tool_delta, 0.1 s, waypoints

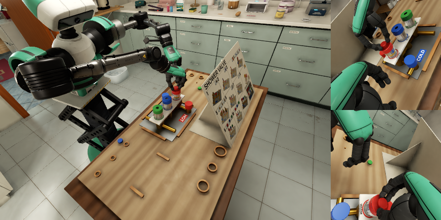R 14 449 627, 1 100 0, 91 -1 42, 19, tips 15 28 125, 24 62 125, 6 62 125, -10 43 56, -22 42 51. L -6 462 775, 0 100 0, -42 0 91, 36, tips 15 -21 124, 23 -72 125, 6 -72 125, -10 -40 66, -22 -39 60. Base. Camera 604, -6 69 72, 100 8 0

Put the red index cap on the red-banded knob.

R500500501500500500506t501497500i500504500m500503500r501499500l500500500 L500500500500500500501t500500500i500500500m500500500r500500499l501500499 B500500500
